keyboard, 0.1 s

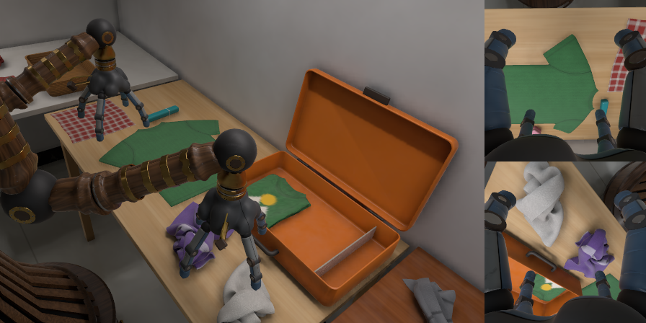R 20 693 563, 0 100 0, -61 0 79, 195, tips 0 -110 179, 109 0 179, 0 109 179, -109 0 179. L -371 682 1071, 0 100 0, -99 0 11, 195, tips 0 110 179, 110 0 179, 0 -110 179, -110 0 179. Base. Camera 850, 5 61 79, 100 -8 0

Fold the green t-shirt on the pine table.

R> a1 w3 x13 thumb 0 5 0 index -5 0 0 middle 0 -5 0 ring 5 0 0 L> f1 x13 thumb 0 -5 0 index -5 0 0 middle 0 5 0 ring 5 0 0
